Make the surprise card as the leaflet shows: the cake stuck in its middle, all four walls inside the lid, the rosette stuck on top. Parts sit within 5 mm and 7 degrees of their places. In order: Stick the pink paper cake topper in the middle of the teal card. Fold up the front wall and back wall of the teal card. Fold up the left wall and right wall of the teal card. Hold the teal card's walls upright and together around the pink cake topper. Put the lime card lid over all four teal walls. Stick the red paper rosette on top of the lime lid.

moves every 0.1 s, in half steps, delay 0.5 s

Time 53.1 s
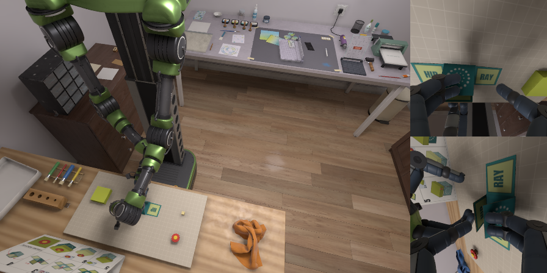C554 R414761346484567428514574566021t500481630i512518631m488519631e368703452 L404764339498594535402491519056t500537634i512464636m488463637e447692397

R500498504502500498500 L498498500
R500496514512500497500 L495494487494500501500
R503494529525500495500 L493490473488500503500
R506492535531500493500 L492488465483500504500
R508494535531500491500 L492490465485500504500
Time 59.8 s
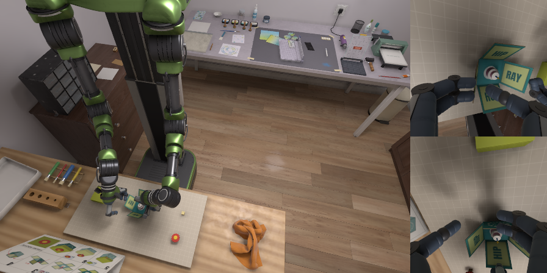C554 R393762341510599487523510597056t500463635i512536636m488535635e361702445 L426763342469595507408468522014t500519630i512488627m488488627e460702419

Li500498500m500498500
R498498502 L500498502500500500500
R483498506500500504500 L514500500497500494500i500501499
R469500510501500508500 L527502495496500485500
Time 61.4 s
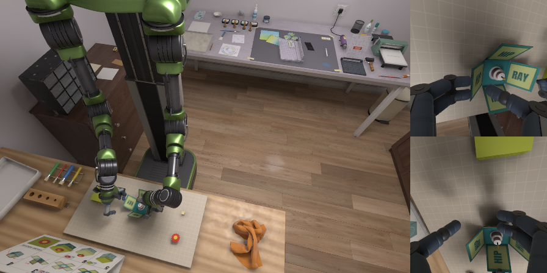C554 R389763342507599488524510597056t500463635i512536636m488536636e360703447 L430764341473596506406473522020t500519630i512482631m488482630e461702419

R509460505502500500500 L497472524484498500500
R531456508504500502500 L493474547472498501500
R553464510507500505500 L486484567462496502500
R569476510509500505500 L483494581453496503500
R577482509509500505500 L482498585449496502500
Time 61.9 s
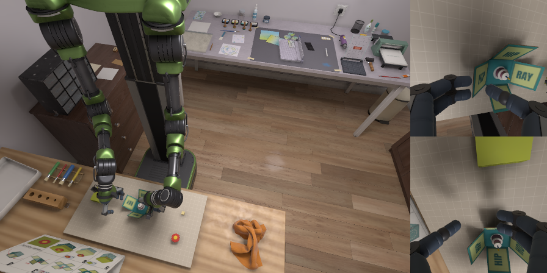C554 R387763342506599488524510597056t500463635i512536636m488536636e360703447 L432764341475597506406475522020t500519630i512482631m488482630e461702419

R579486509509500505500 L482500587449496502500
R581486509509500505500 L480502584449496502500
R581488511511500505500 L479504582449494504500
R577486511510500503500 L479508576447494504500
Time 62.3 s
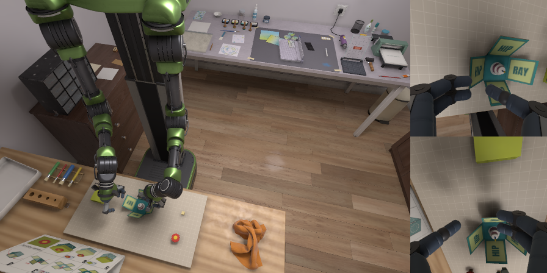C554 R391757343505599490524509597056t500463635i512536636m488536636e361703446 L431761346475597494406477524020t500519630i512482631m488482630e461705432

R555490508508500503500 L483512562447494502500
L484516549447496502500
R510498503 L486518535447496502500
L487520527449494502500
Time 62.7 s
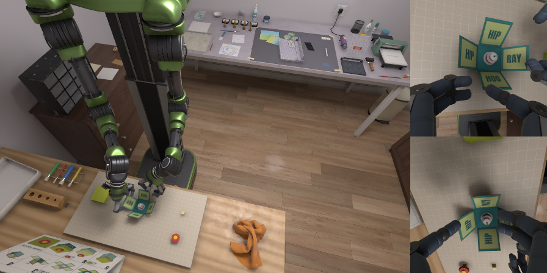C554 R404755344502600495523504597056t500463635i512536636m488536636e367700440 L428761359474591467405483527020t500519630i512482631m488482630e461704458

L488522519447494502500
L488526517447494502500
L490530513447494502500
L491530511447494502500
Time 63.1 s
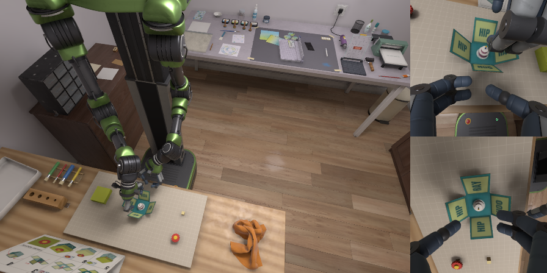C554 R414754345499600500523500597056t500463635i512536636m488536636e372698436 L425762368474577442405490529020t500519630i512482631m488482630e464698479

L489530509450494500500
L491528507452494501500
L495522506464496500500
hold
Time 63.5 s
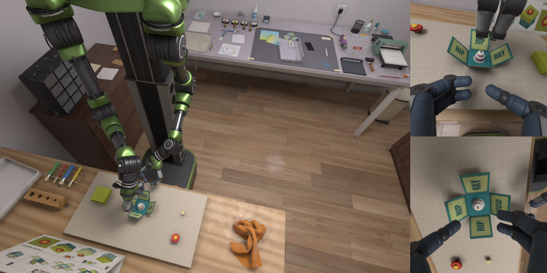C554 R414753345499600500523500597056t500463635i512536636m488536636e373698435 L422765371475557422404496528020t500519630i512482631m488482630e470695485

hold
hold
hold
L498498502
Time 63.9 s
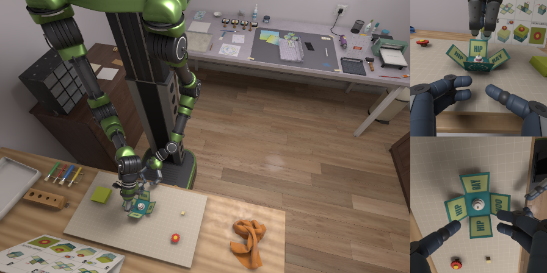C554 R414753345499600500523500597056t500463635i512536636m488536636e373698435 L421769372476533408403502526020t500519630i512482631m488482630e477696480

hold
hold
hold
Rt500497502i500503502m500503502
